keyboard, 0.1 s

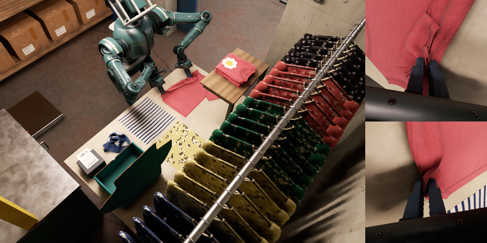R -98 1480 1182, 39 86 -34, 64 -51 -57, 10. L 89 1472 1339, 38 86 -33, -65 50 57, 10. Base. Camera 1501, 2 84 54, 100 -3 0

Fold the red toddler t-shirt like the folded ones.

R> d1 s1 x5 L> d1 s1 x5
